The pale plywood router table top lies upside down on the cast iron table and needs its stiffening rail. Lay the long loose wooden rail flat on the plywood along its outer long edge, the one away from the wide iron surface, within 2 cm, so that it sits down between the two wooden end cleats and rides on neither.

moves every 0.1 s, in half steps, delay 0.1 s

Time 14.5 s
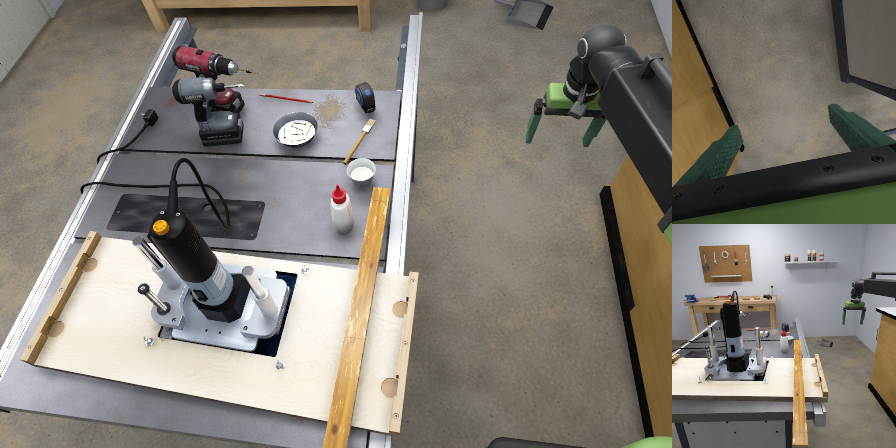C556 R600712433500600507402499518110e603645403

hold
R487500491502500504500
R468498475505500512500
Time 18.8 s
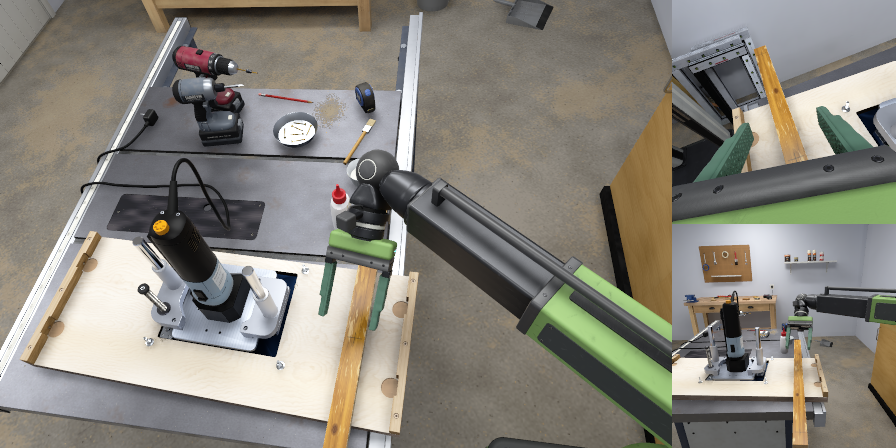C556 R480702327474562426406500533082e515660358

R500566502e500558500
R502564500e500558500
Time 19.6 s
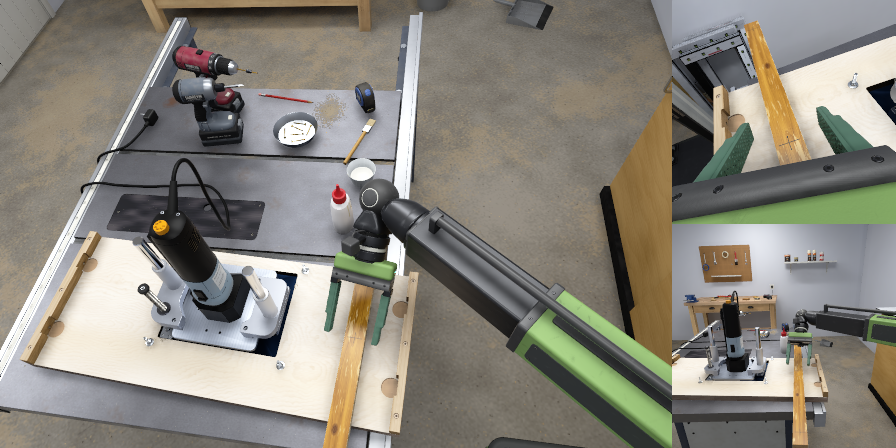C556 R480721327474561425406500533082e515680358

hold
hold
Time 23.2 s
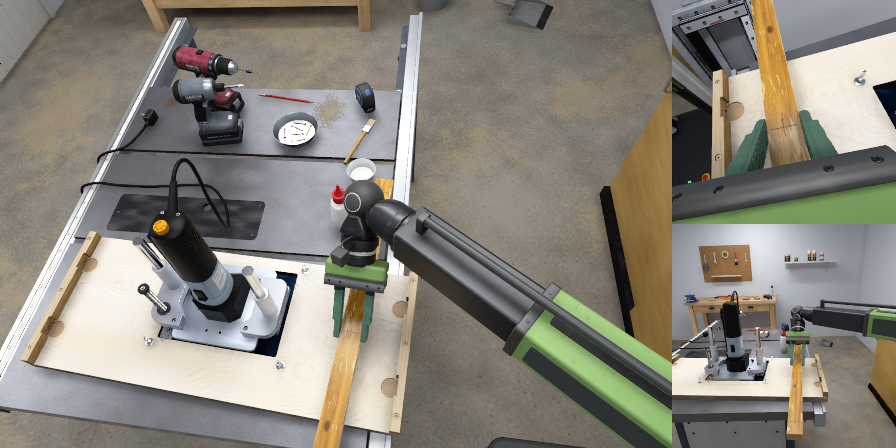C556 R479720326482572434404500527041e509671353

R444498470500536500500
R436498467500542500500
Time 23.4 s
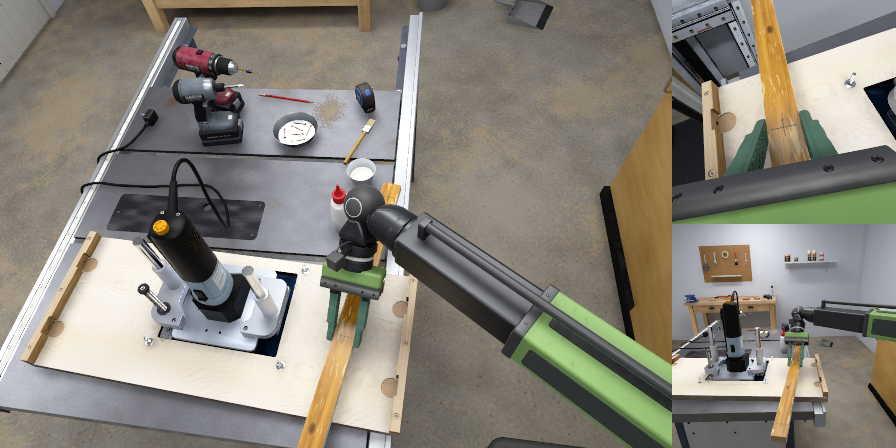C556 R474720324475573436407500536041e509671349

R432498467498544500500
R430496465498546500500
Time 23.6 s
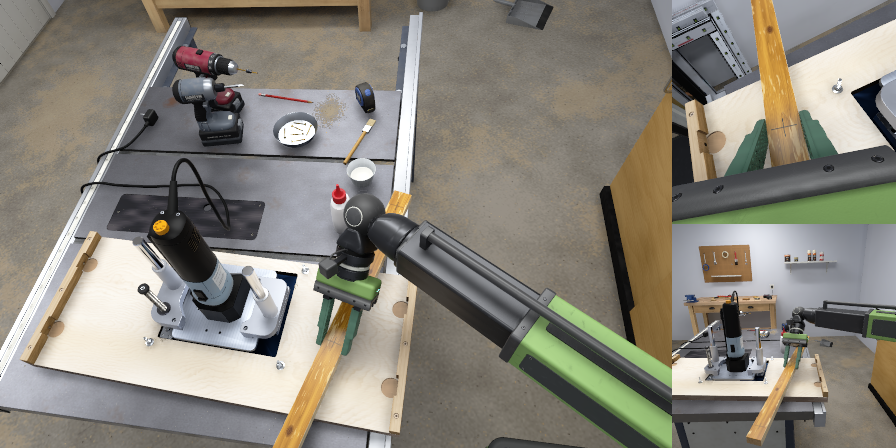C556 R469720321467573440413500549041e510671344

R428498466500544500500
R428498468500546502500
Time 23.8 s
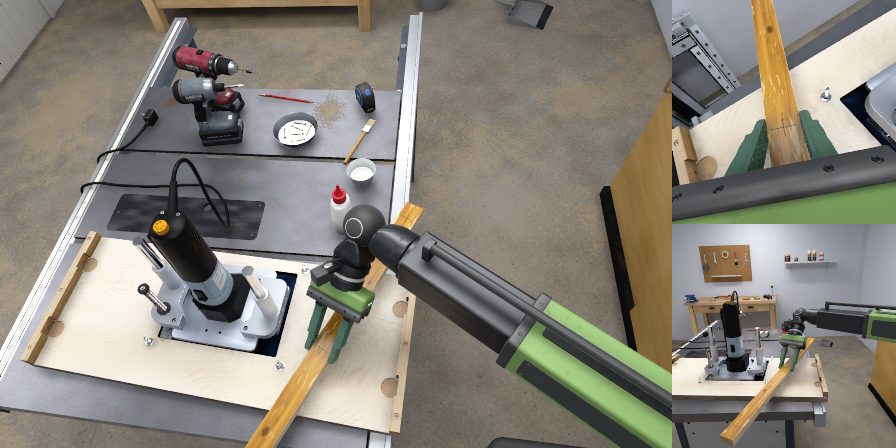C556 R463720318459573445420501560041e509671339

R428498468500544502500
R428496470500546502500
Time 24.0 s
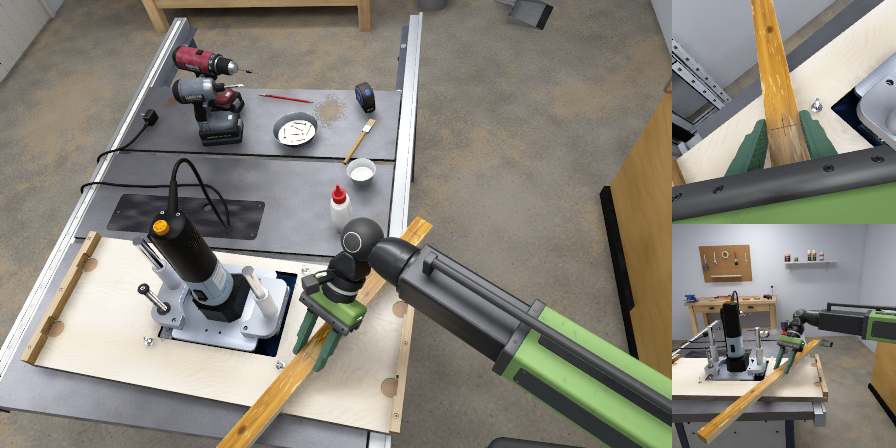C556 R457720315451573451429500571041e509671332

R426496472500544500500
R426498476500546500500
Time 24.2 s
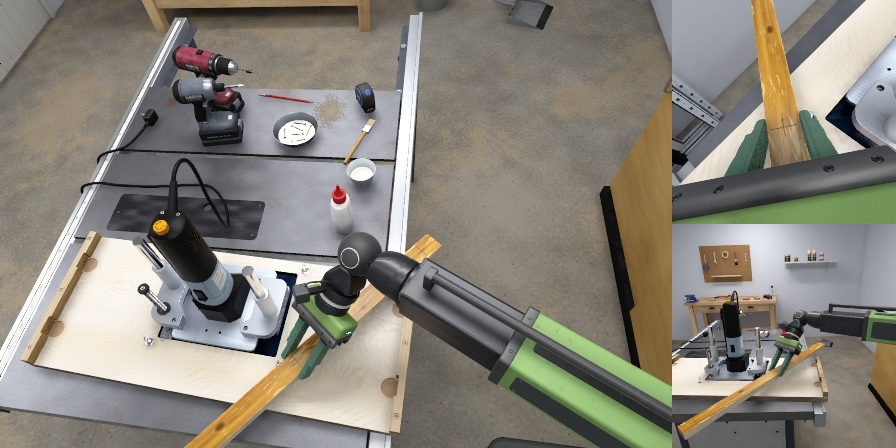C556 R450720313445573459440500580041e507671326

R423498480500544500500
R421498482498544502500
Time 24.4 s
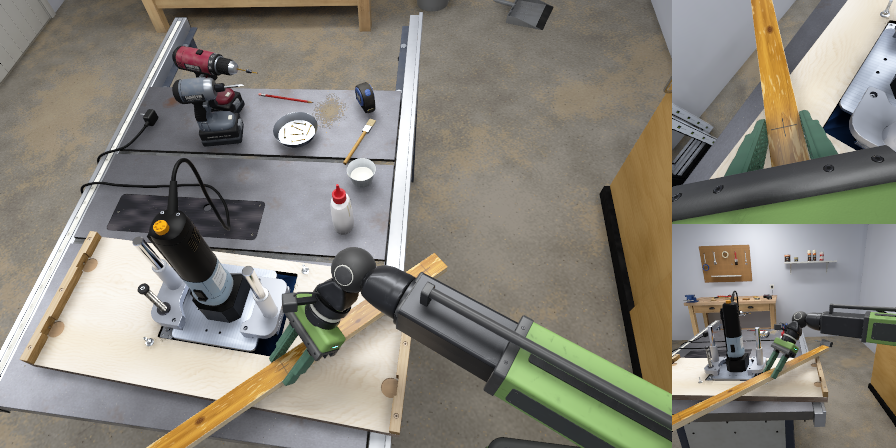C556 R444720311440573467452500587041e505671320

R419498486498544502500
R418500492500546500500
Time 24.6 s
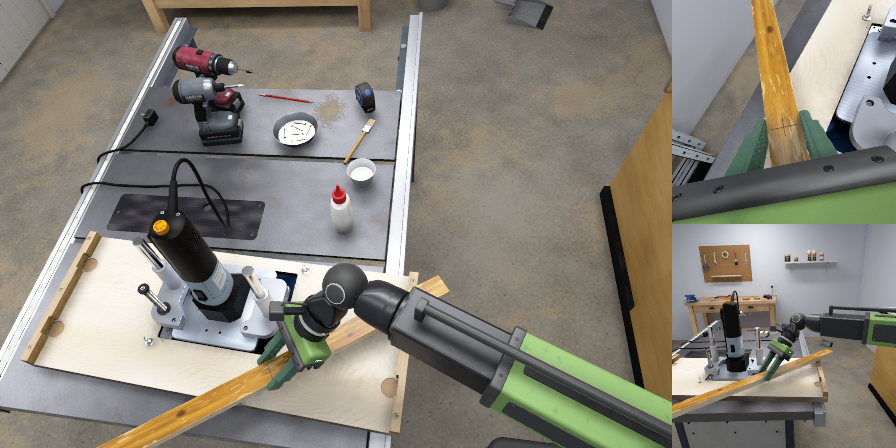C556 R437720310436573475464500593041e502671314

R414502495500546498500
R412504497502544498500
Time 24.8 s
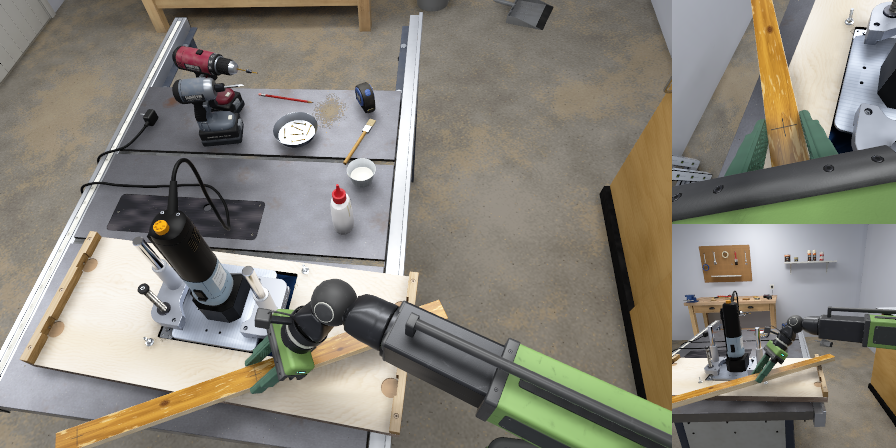C556 R430720310434574485478500597041e497671308

R410504501500544498500
R411506503500542496500
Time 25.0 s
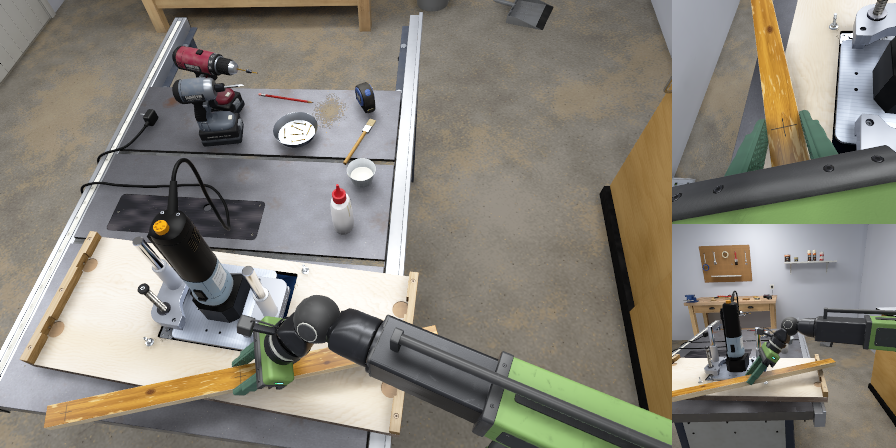C556 R423721310433574494491500600041e490671303

R417504504500540496500
R425502504500536496500
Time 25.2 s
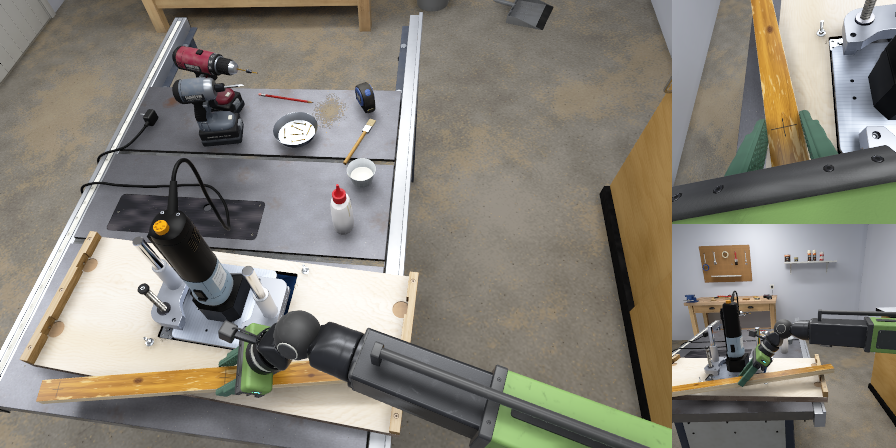C556 R416722310435576502504500600041e483671299

R438500503500530500500
R450500502500522500500
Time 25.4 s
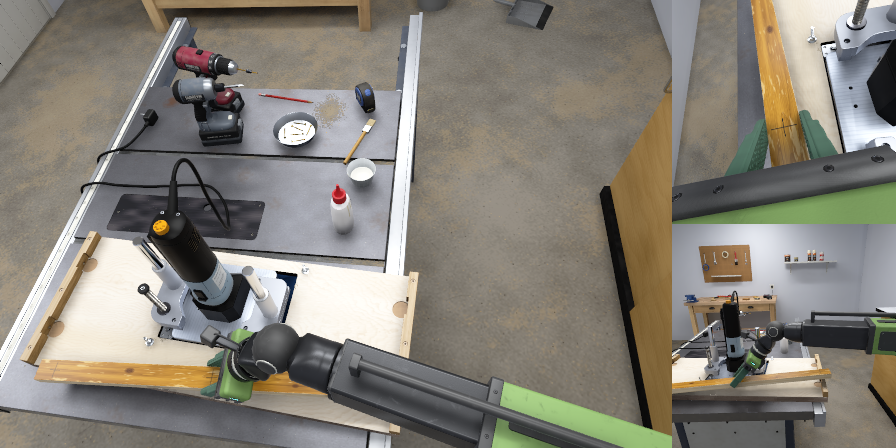C556 R410722310436576509514500599041e477671296

R462502503498514500500
R472504504498506498500
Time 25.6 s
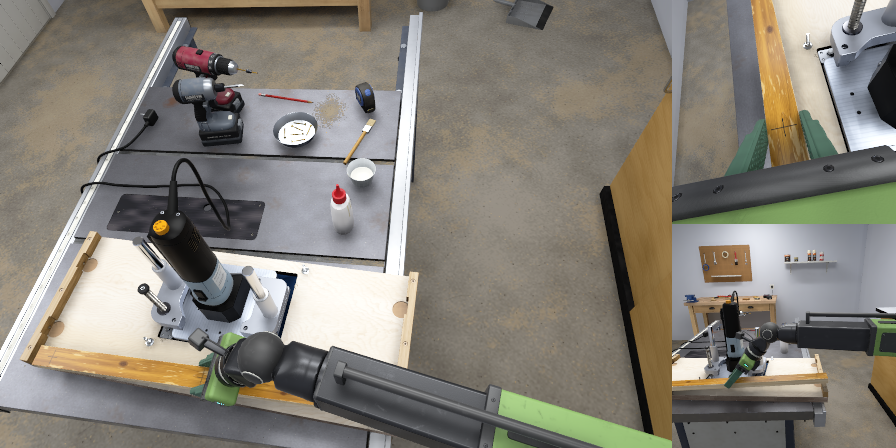C556 R406722311437576513519500598041e473671294

R478504504
R484502505
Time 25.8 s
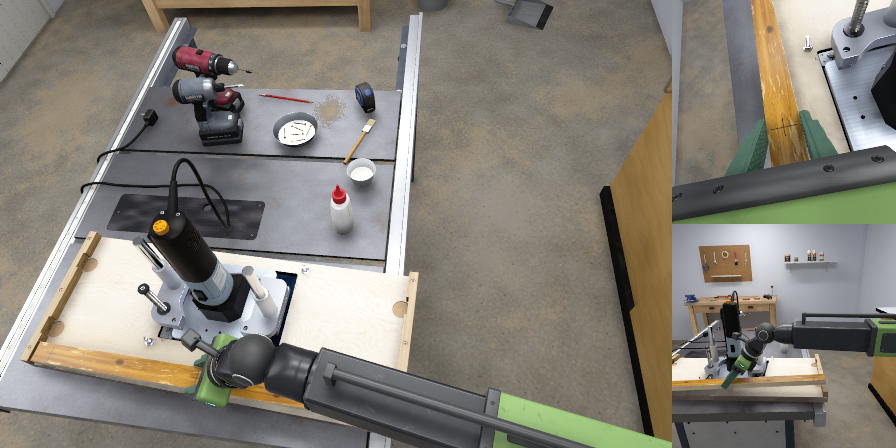C556 R404723311437577512520501598041e470671295

hold
hold
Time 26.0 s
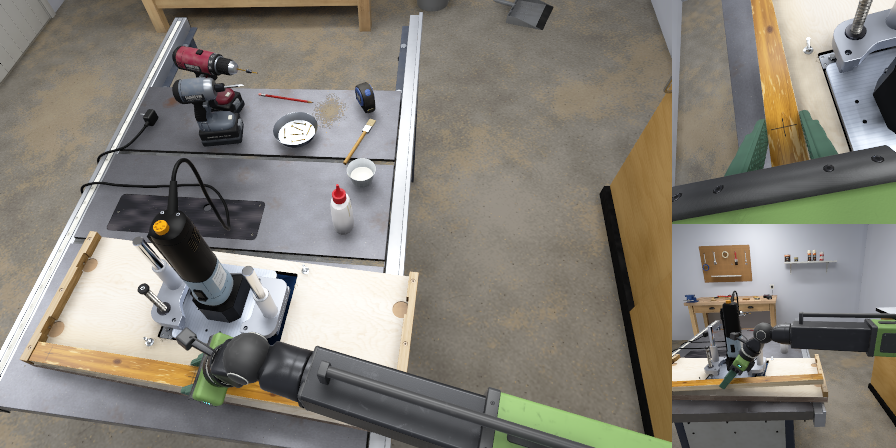C556 R403723311437577512520501598041e469671295

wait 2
R500504500
R500516500e498518498
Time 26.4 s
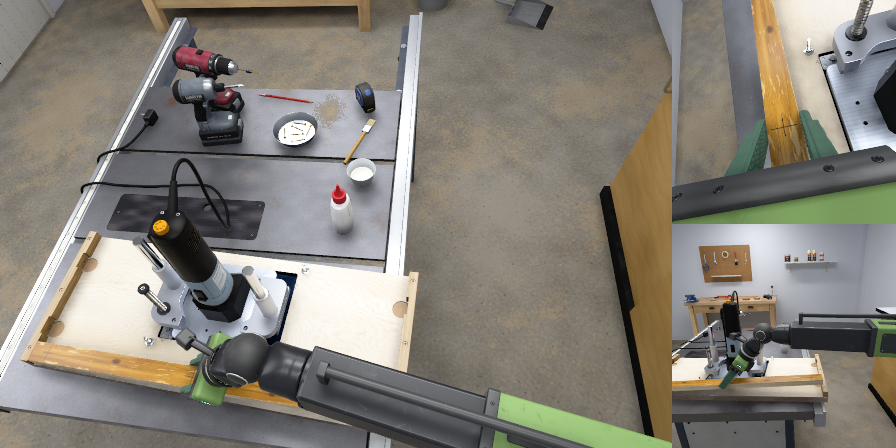C556 R403723311437577512520501598041e469671295

R500532500e498534498
R502542500e500544498
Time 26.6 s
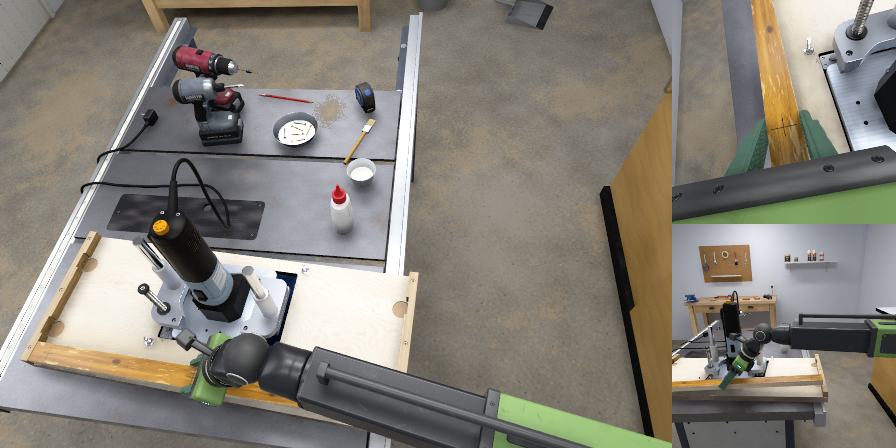C556 R403724311437577513520500598041e469673295

R502542500500500498500e498540498
R502530500e494526500
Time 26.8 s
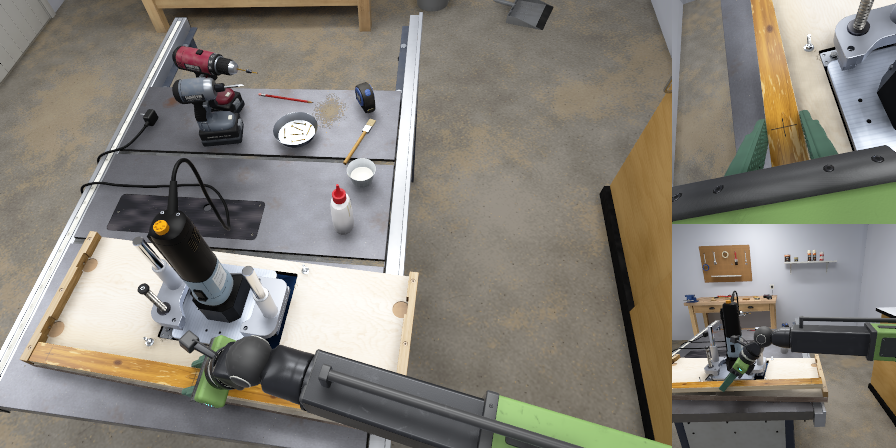C556 R403727311436576513520500598041e469677295

Re492512499
hold
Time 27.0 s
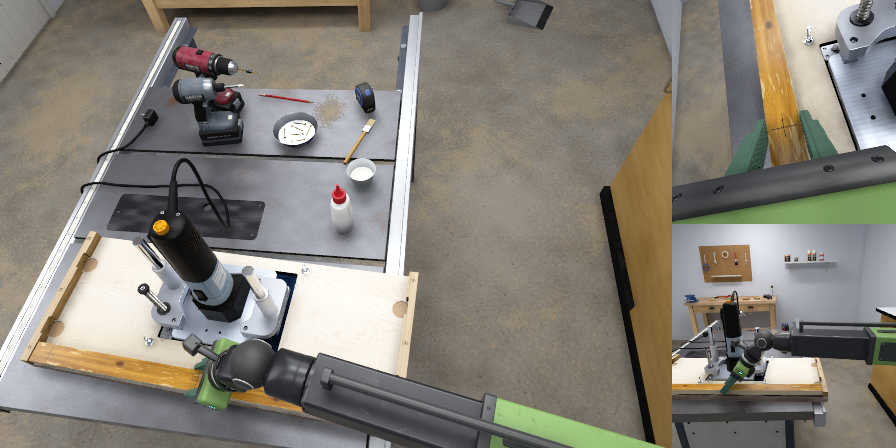C556 R403730311437576513520500598041e469679295

R502504500498500496500
hold
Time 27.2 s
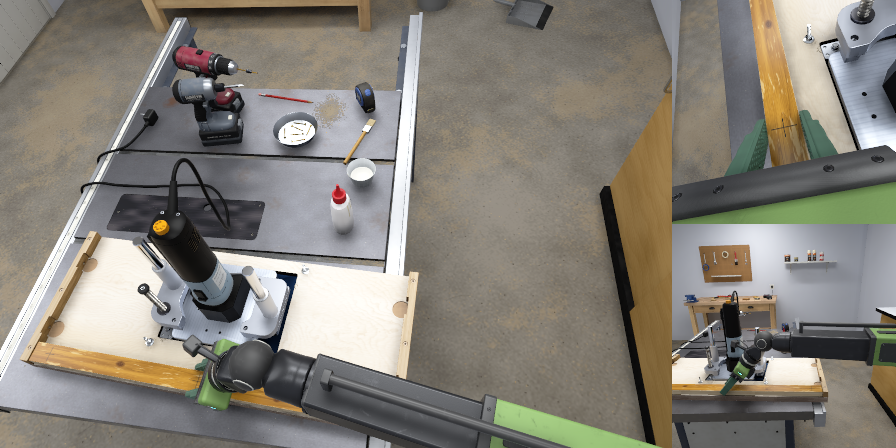C556 R403730311437577513520500598041e469679295

hold
hold
R500498500500500498500
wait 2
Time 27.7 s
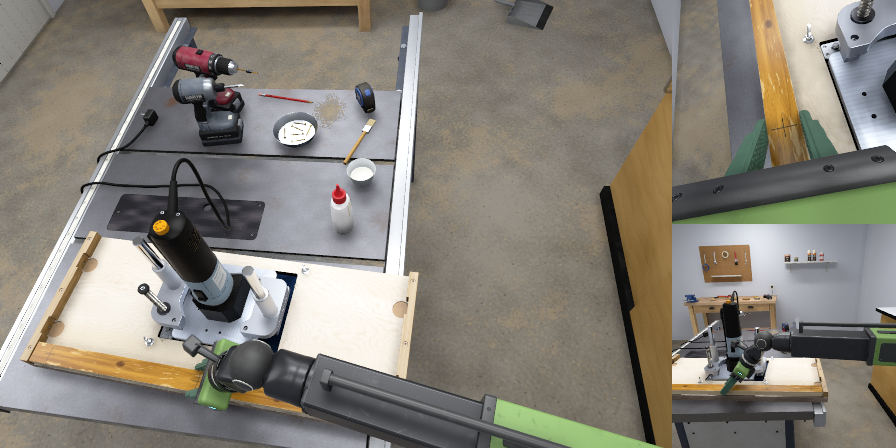C556 R403730311437577513520500598041e469678295

R500500500500500500500
hold
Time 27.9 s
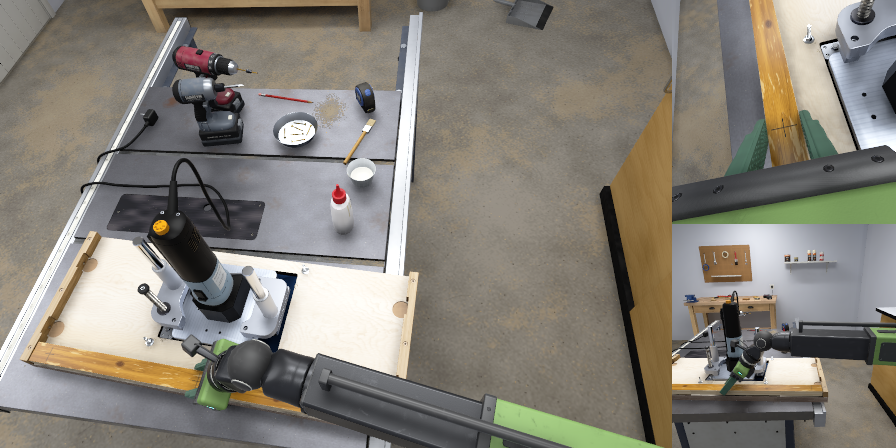C556 R403730311437577513520500598041e469678295

hold
R500500500500500500527
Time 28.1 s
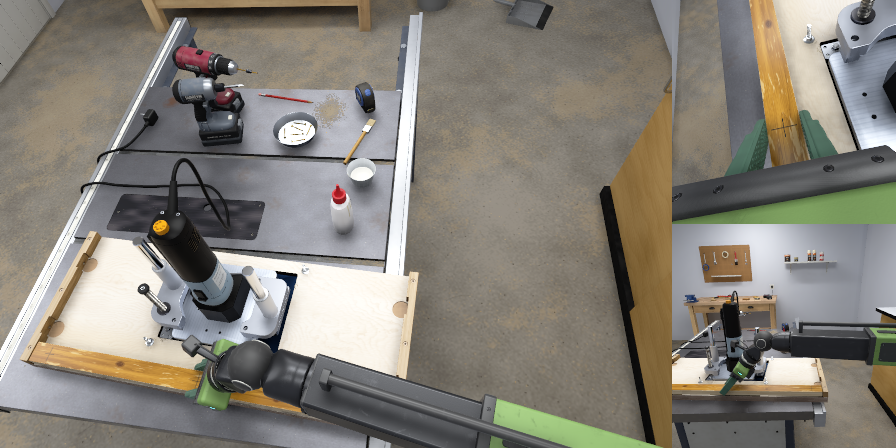C556 R403730311437577513520500598041e469678295

hold
hold
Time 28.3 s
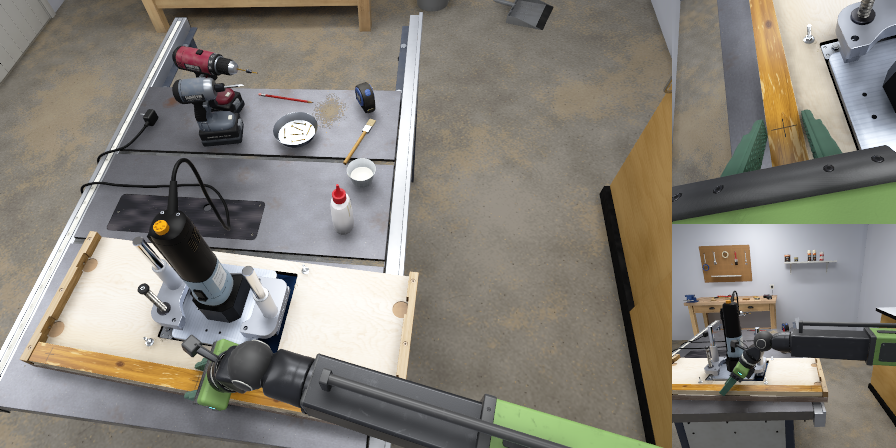C556 R403730311437577513520500598060e469678295

hold
hold
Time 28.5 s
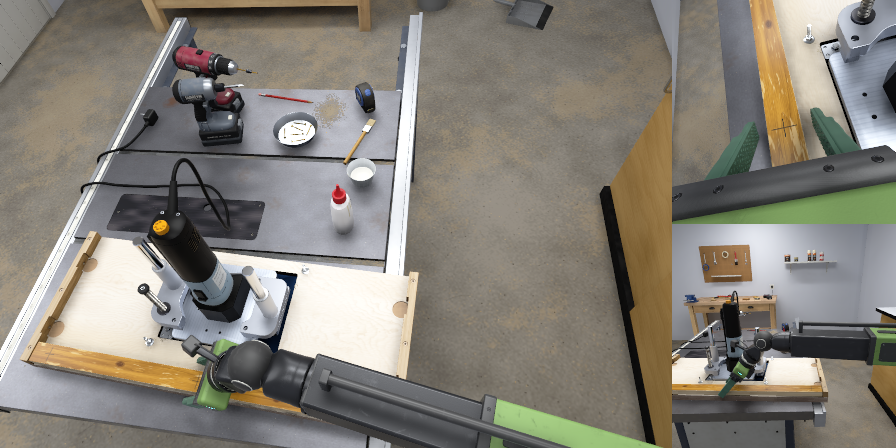C556 R403730311437577513520500598068e469678295

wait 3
R502498502
R502486502e502488500
R500470502e502472500
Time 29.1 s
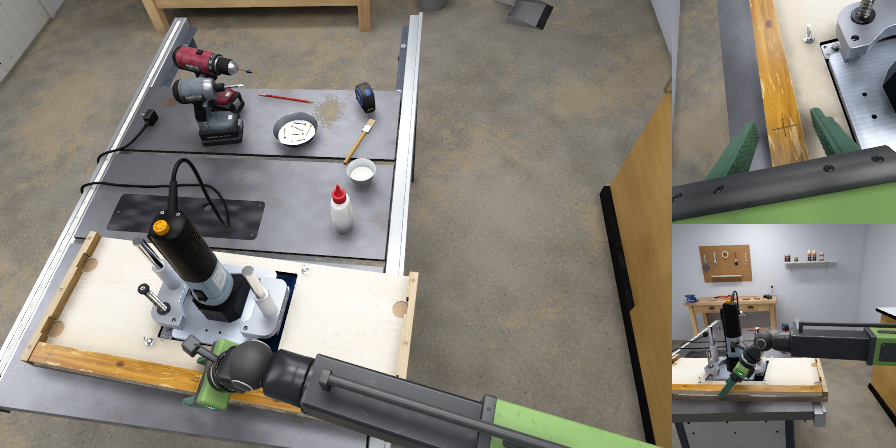C556 R403729311437577513520500598068e469678295

R500450500e502454500
R500434500e506446498
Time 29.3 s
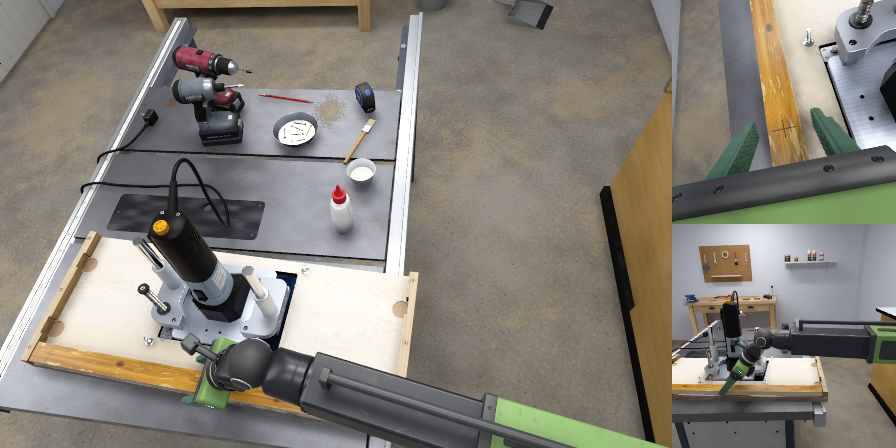C556 R403726311437577513520500598068e469675295

R500426500e510442497
R500428500e508442499
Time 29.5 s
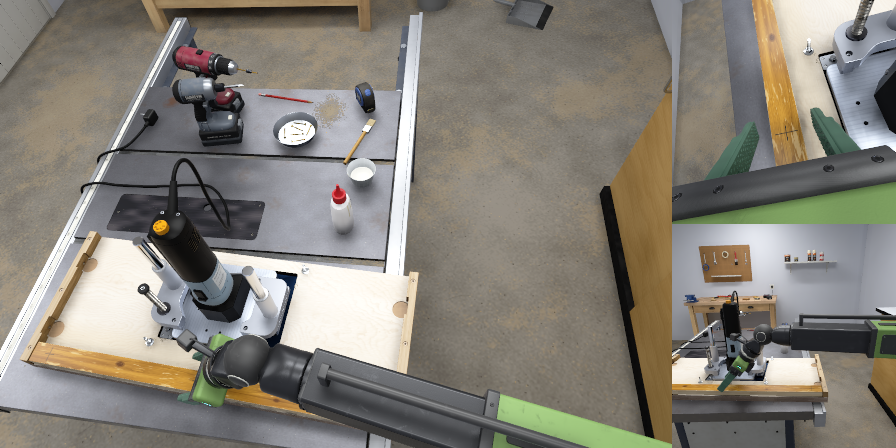C556 R403720311436576513520500598068e469670294

R500432500e506442500
R500432500e504442500
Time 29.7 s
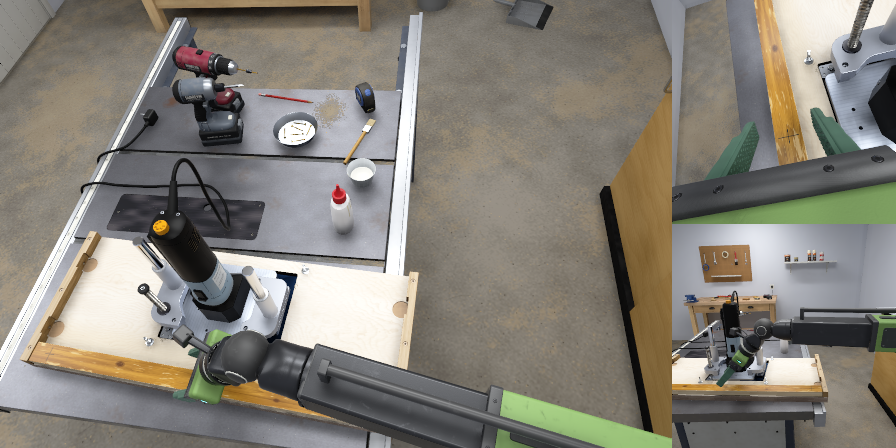C556 R403715311436575513520500598068e470665294

R500434500e502442500
R500436500e502442500
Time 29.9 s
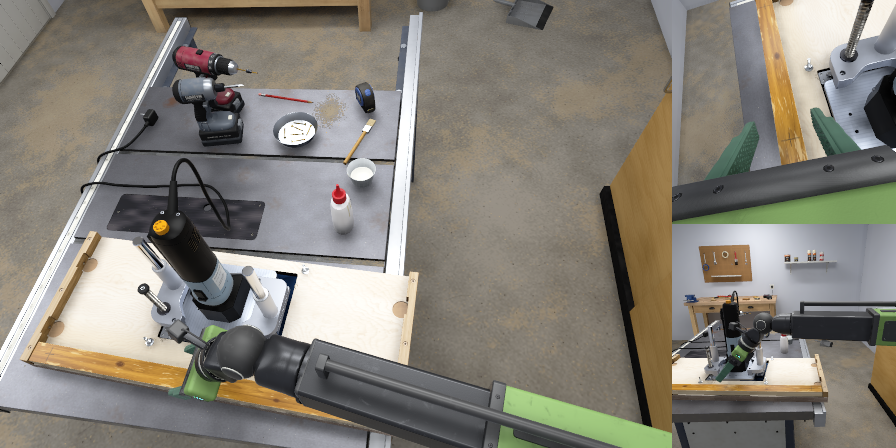C556 R403710311436575513520500598068e470660294

R500444500e496442502
R500458500e494452502
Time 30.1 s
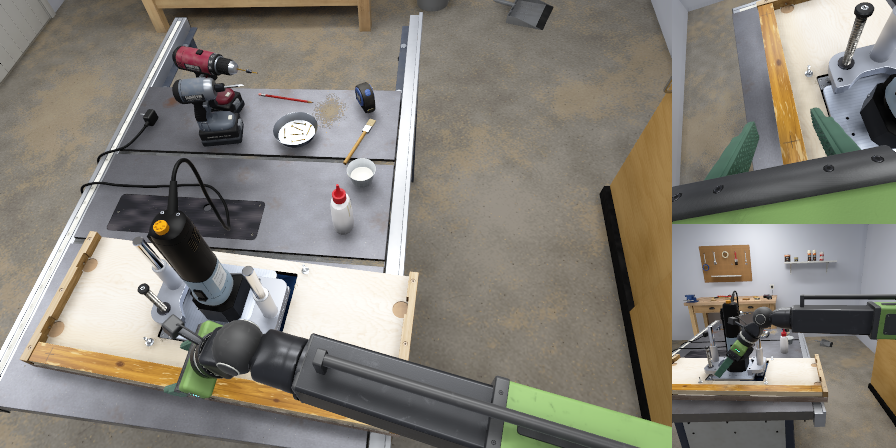C556 R403705311436576513520500598068e469655294

hold
hold
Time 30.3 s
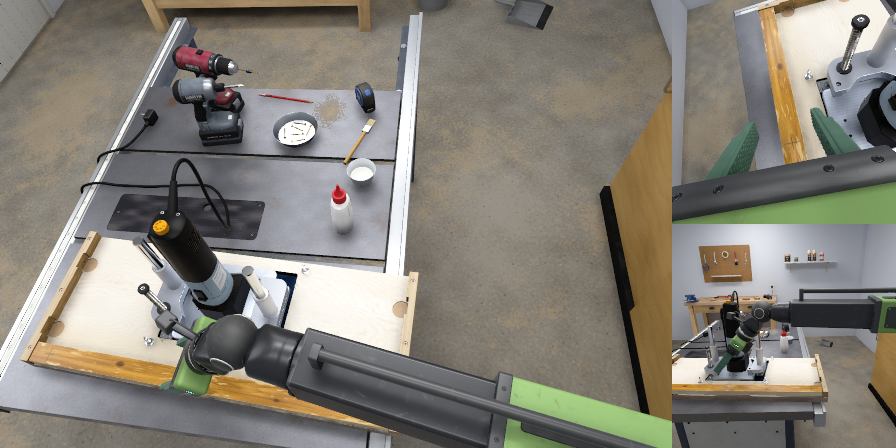C556 R403703311437577513520500598068e469651295

R500498500
hold
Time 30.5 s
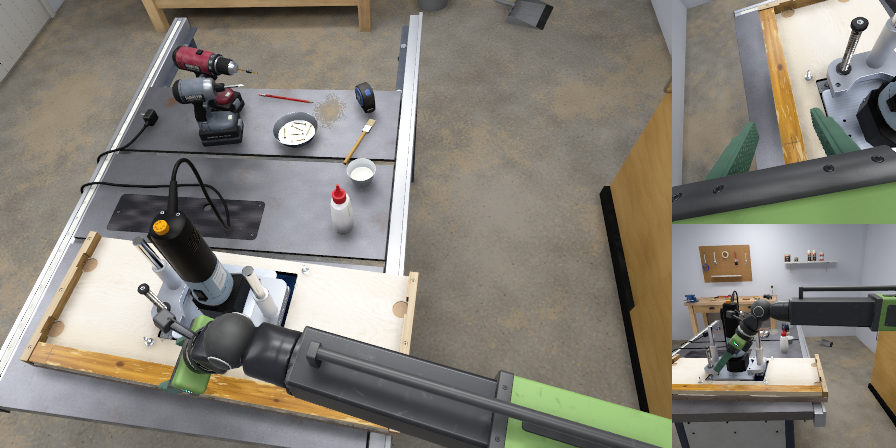C556 R403703311437577513520500598068e469651295

hold
hold
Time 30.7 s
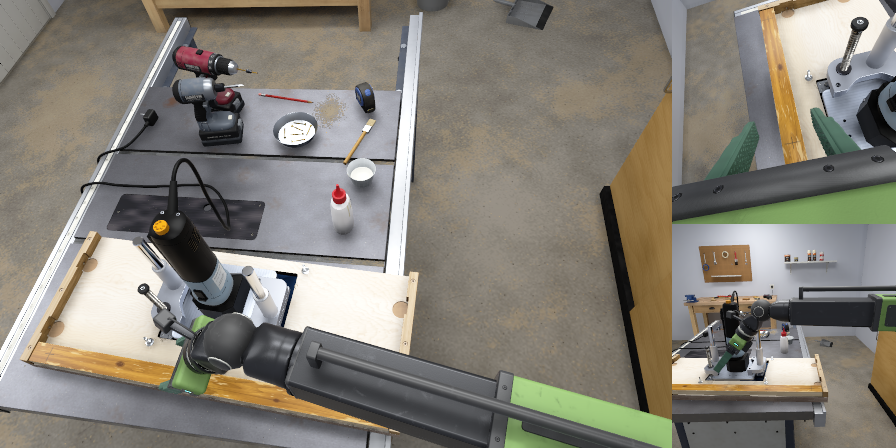C556 R403702311437577513520500598068e469651294

hold
hold
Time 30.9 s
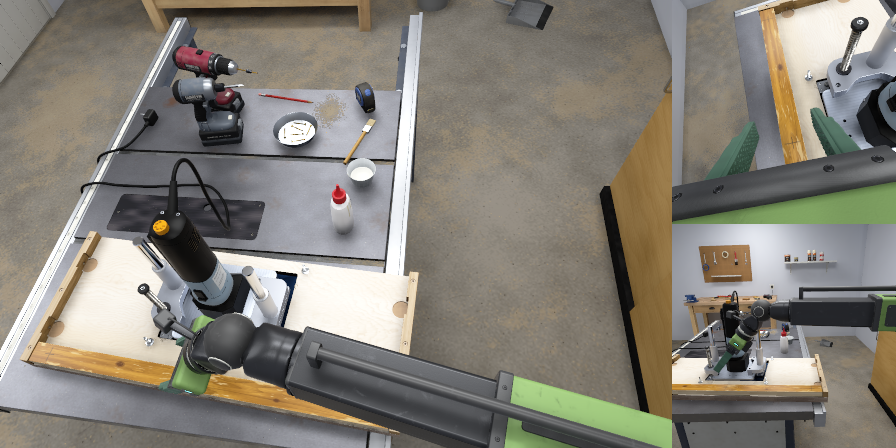C556 R403702311437577513520500598068e469651294

hold
hold
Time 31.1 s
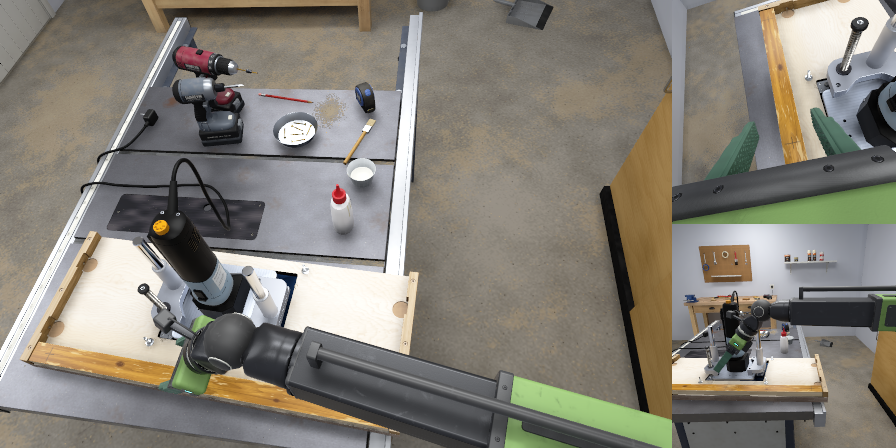C556 R403702311437577513520500598068e469651294

done
